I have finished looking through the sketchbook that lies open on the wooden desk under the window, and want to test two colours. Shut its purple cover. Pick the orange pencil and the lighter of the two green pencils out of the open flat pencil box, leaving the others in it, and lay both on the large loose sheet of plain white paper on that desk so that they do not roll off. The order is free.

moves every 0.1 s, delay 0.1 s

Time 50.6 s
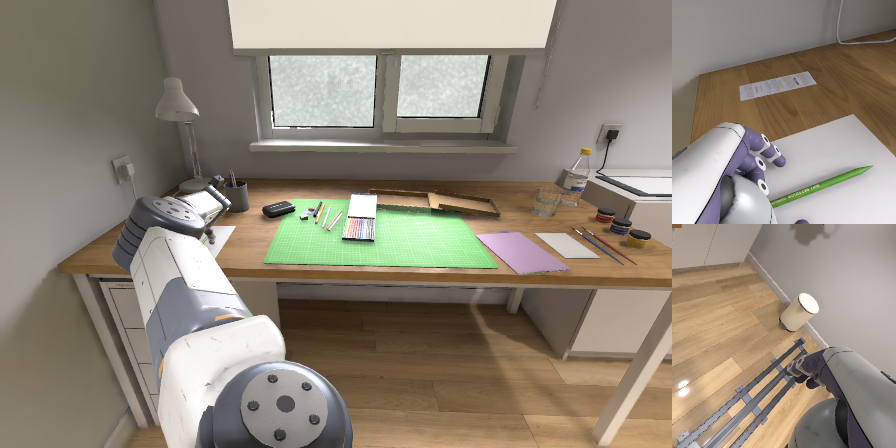C526 R643543244500600500595500530096t515488623i521606624m504606625r487607622l472604602e602532164 L399612454501587549600500497036t516486623i516413626m507457566r490460559l479461553e437553348 E573526

L530483507501515503500m500500506r500500506l500500505
L537492510501518503500i500499500m499499503r500500502
L540495512502520503500t500501500r500501501
L541496511502520504500r500500501
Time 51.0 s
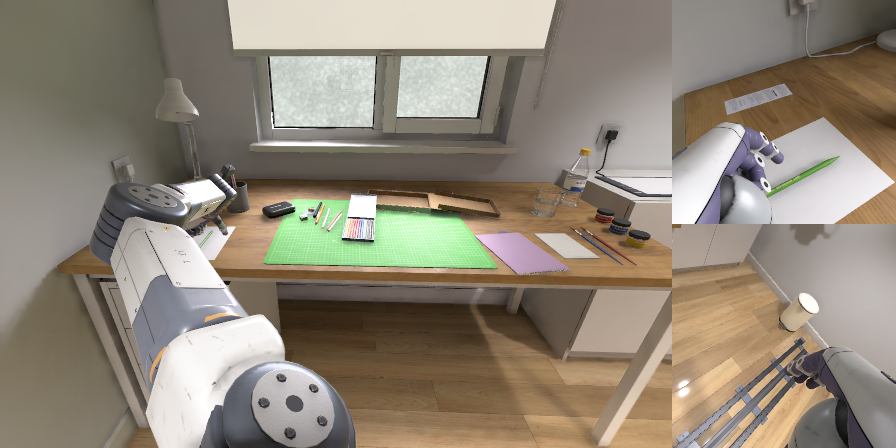C526 R643543244500600500595500530096t515488623i521606624m504606625r487607622l472604602e601532164 L409604456507587549598504480052t515499624i515407625m506457573r490459565l478461559e434547345 E573526

L543496511502520504500
L543496511501520504500
L543496511502520503500
L543496511502520503500
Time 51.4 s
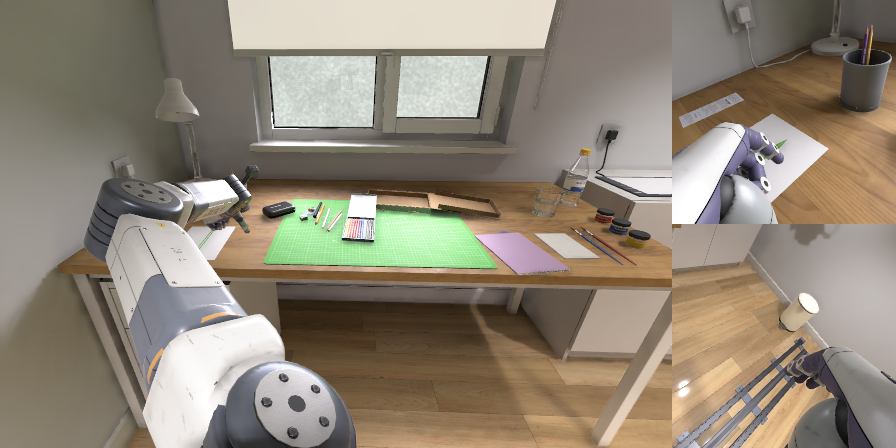C526 R643543244500600500595500530096t515488623i521606624m504606625r487607622l472604602e601532164 L426602460515587548589510455052t515499624i515408626m506456574r490459566l478461559e434545345 E573526

L544496510502520503500
L544496510501520504500
L545497510501520504500
L546496509502520503500
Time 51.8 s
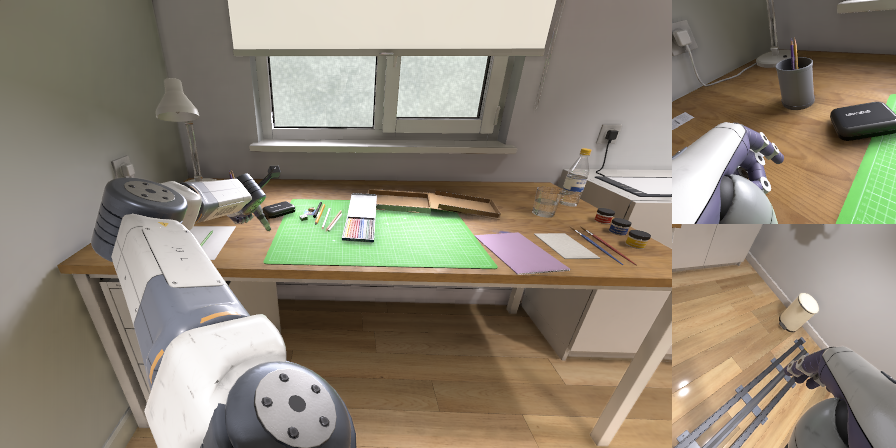C526 R643543244500600500595500530096t515488623i521606624m504606625r487607622l472604602e602532164 L443600464523587544573514433052t515499624i515408626m506456574r490459566l478461559e435546346 E573526

L545496509502520503500
L546496508502520503500
L546497508502520504500
L547497508502520504500
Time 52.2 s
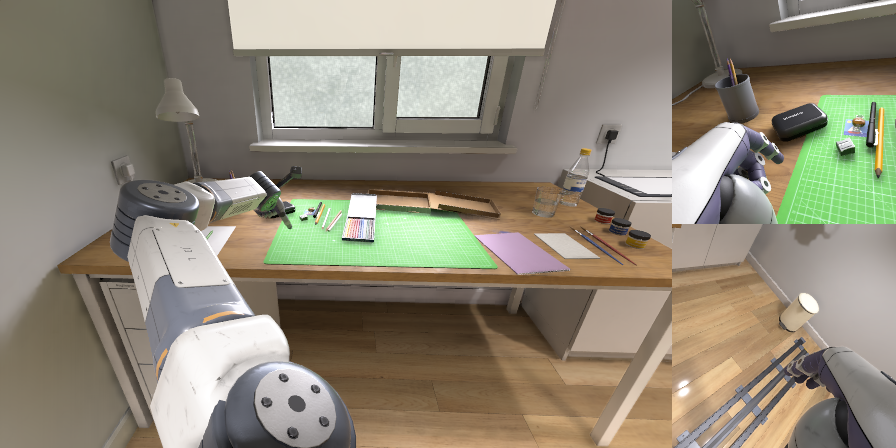C526 R643543244500600500595500530096t515488623i521606624m504606625r487607622l472604602e602532164 L461599467530587539552519417052t515499624i515408626m506456574r490459566l478461559e438547349 E573526

L547496507501520504500
L547496507501520503500
L548496506501520503500
L548497506502520504500
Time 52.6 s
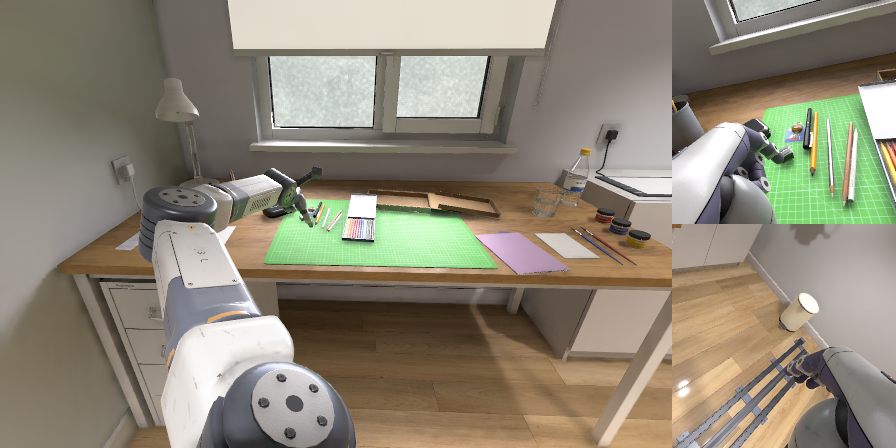C526 R643543244500600500595500530096t515488623i521606624m504606625r487607622l472604602e601532164 L479598470535588531527522406052t515499624i515408626m506456574r490459566l478461559e444551353 E573526

L547500505502519504500
L547503506502518504500
L539510507501514503500
L528519508501509502500
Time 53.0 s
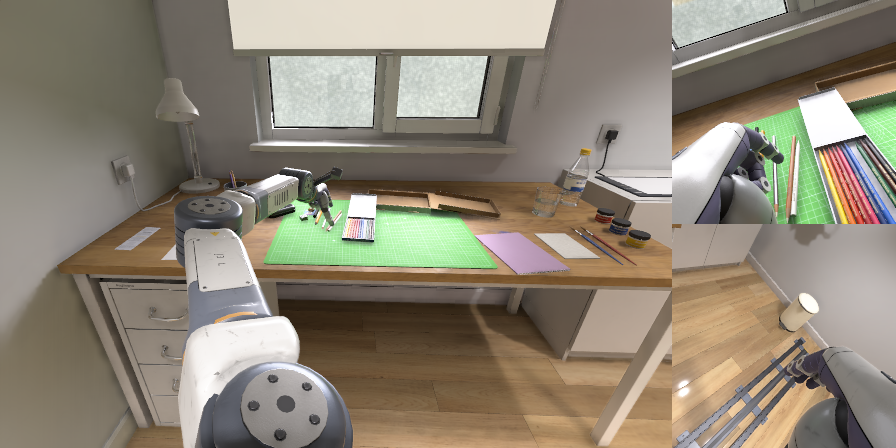C526 R643543244500600500595500530096t515488623i521606624m504606625r487607622l472604602e602532164 L498597472538589524502525403052t515499624i515408626m506456574r490459566l478461559e453557359 E573526

L514520507
L506513504
hold
hold
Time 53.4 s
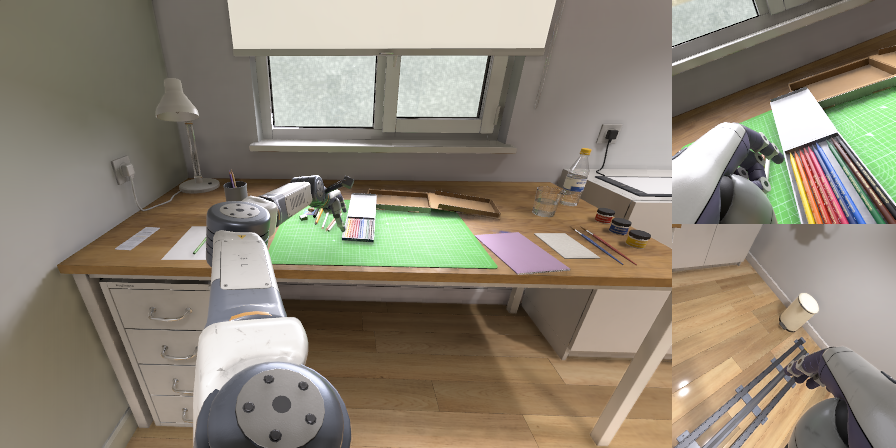C526 R643543244500600500595500530096t515488623i521606624m504606625r487607622l472604602e601532164 L505604474538590521494526404052t515499624i515408626m506456574r490459566l478461559e461560362 E573526

hold
L503502500
L508504500
L511506499
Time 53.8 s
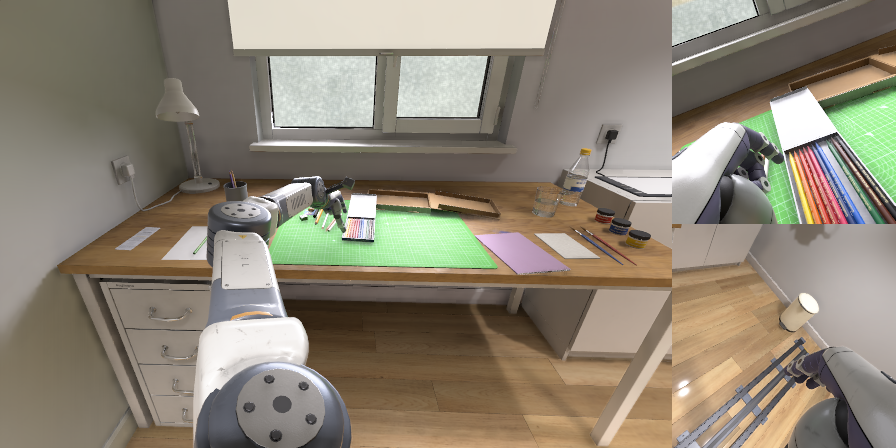C526 R643543244500600500595500530096t515488623i521606624m504606625r487607622l472604602e602532164 L506604474538590522494526404052t515499624i515408626m506456574r490459566l478461559e461560362 E573526

L511506499
L507506500
L503507500
L500507500
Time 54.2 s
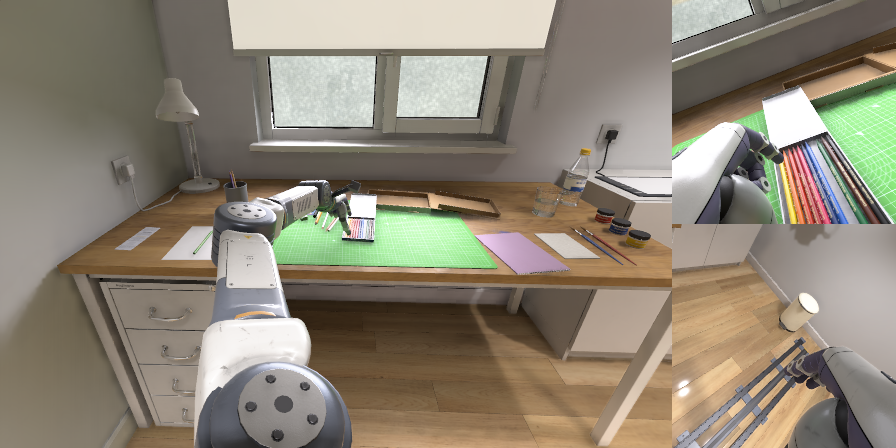C526 R643543244500600500595500530096t515488623i521606624m504606625r487607622l472604602e601532164 L510607474538590522494526404052t515499624i515408626m506456574r490459566l478461559e463561363 E573526

L500506500
L500504498
L500502496
L499501492
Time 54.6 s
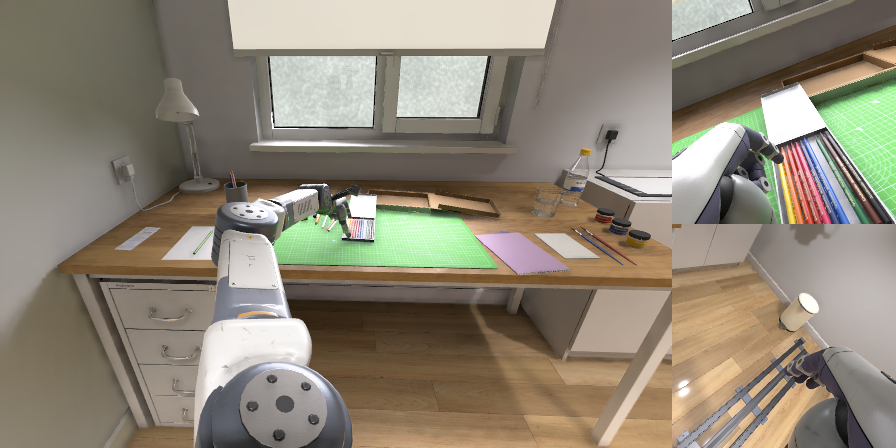C526 R643543244500600500595500530096t515488623i521606624m504606625r487607622l472604602e601532164 L510608474538590522494526404050t515497624i515408626m506456574r490459566l478461559e463561363 E573526

L499501490t500503500
L498501487
L498501486t499504500
L498501486t499505500
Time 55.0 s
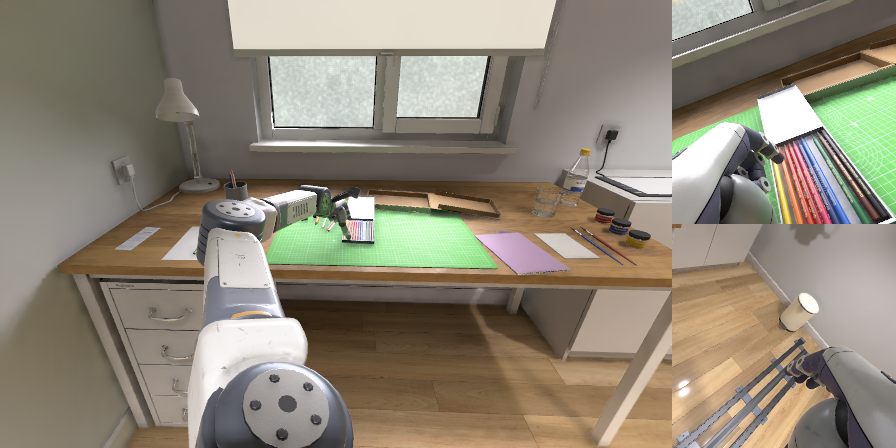C526 R643543244500600500595500530096t515488623i521606624m504606625r487607622l472604602e601532164 L509608470538590522494526404049t516496625i515408626m506456574r490459566l478461559e458559361 E573526

L498501487t499506500
L499501490t498506499
L499501493
hold
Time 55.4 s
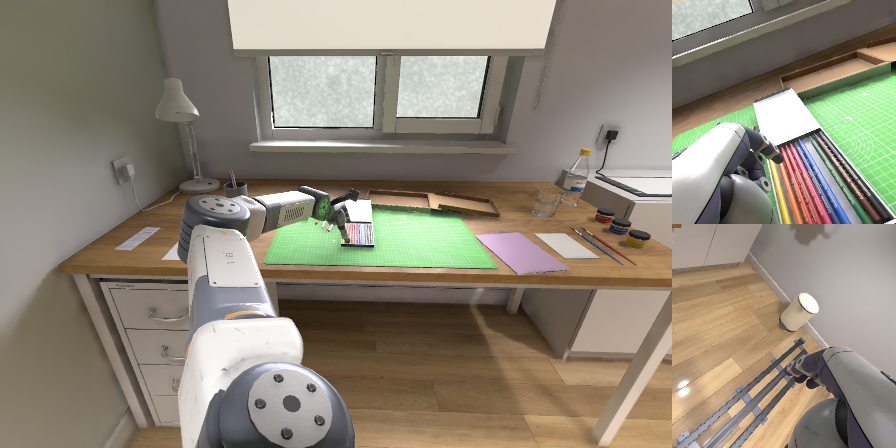C526 R643543244500600500595500530096t515488623i521606624m504606625r487607622l472604602e602532164 L509608465538590522494526404052t515499625i515408626m506456574r490459566l478461559e453556359 E573526

hold
hold
hold
hold
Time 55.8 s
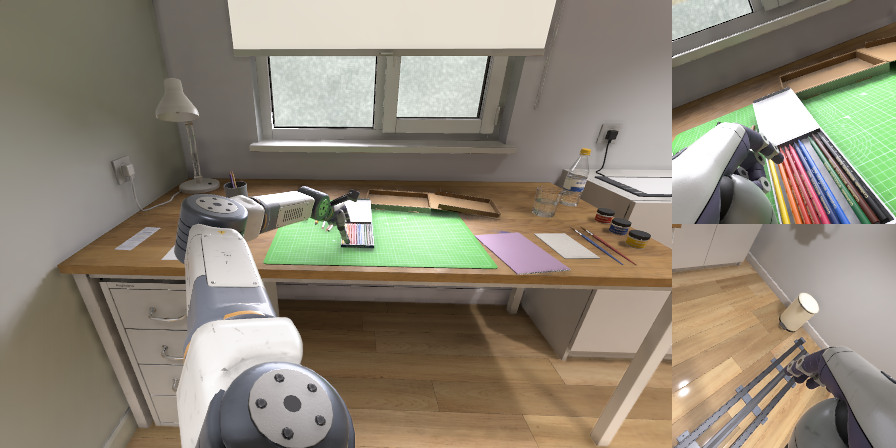C526 R643543244500600500595500530096t515488623i521606624m504606625r487607622l472604602e601532164 L508608465538590522494526404053t515500624i515408626m506456574r490459566l478461559e452556358 E573526

hold
hold
Lt499502500
hold
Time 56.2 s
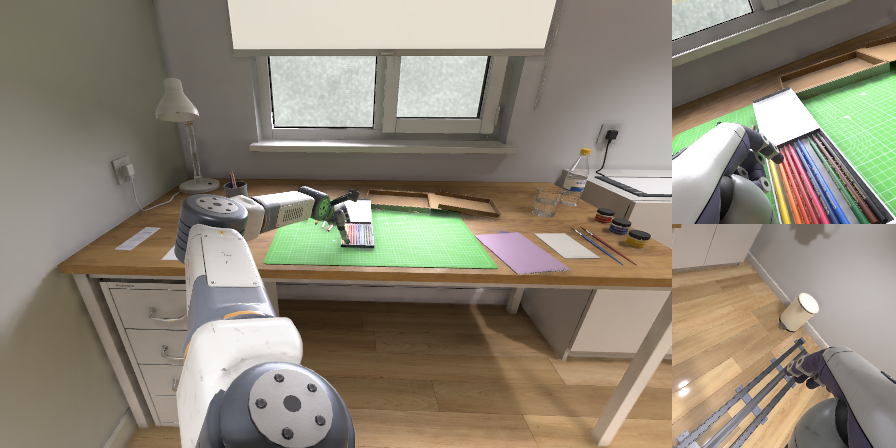C526 R643543244500600500595500530096t515488623i521606624m504606625r487607622l472604602e601532164 L508608465538590522494526404053t515500624i515408626m506456574r490459566l478461559e452556358 E573526

hold
Lt499501499
hold
hold
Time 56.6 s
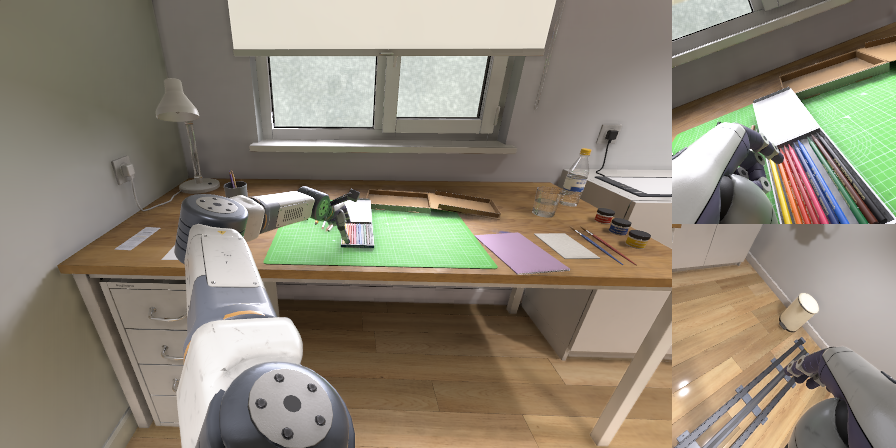C526 R643543244500600500595500530096t515488623i521606624m504606625r487607622l472604602e601532164 L508608465538590521494526404052t515500624i515408626m506456574r490459566l478461559e452556358 E573526

hold
Lt499501500
hold
Lt499500500
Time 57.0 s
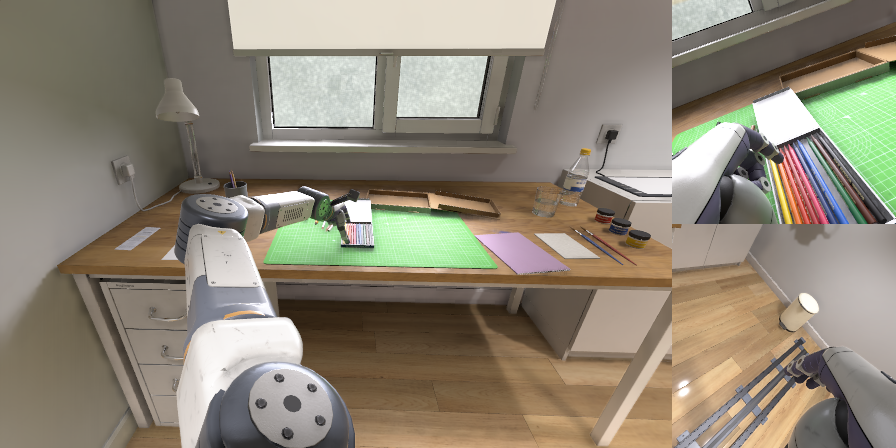C526 R643543244500600500595500530096t515488623i521606624m504606625r487607622l472604602e601532164 L508608465538590522494526404053t515500624i515408626m506456574r490459566l478461559e452556358 E573526

hold
L501501501
L501501503
L501501504
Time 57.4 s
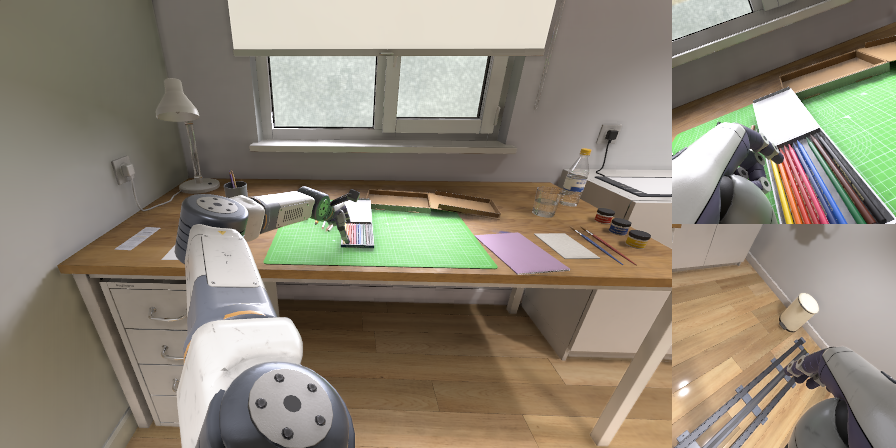C526 R643543244500600500595500530096t515488623i521606624m504606625r487607622l472604602e602532164 L509609465538590522494526404053t515500624i515408626m506456574r490459566l478461559e452556358 E573526

L500501505t499499501
L500501505
L500500504t499498501
L501499504
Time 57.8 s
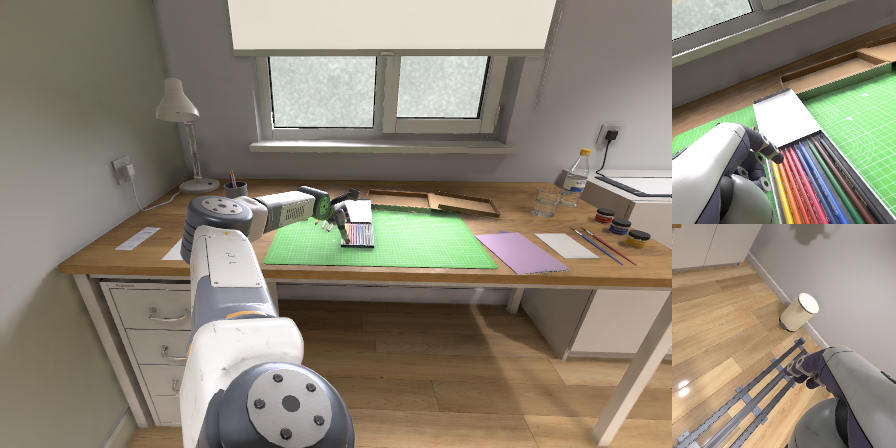C526 R643543244500600500595500530096t515488623i521606624m504606625r487607622l472604602e602532164 L509608466538590521494526403055t515502624i515408626m506456574r490459566l478461559e454557359 E573526

L501497504t499496500
L501494504t499496500
L501491503t500496500
L503489503
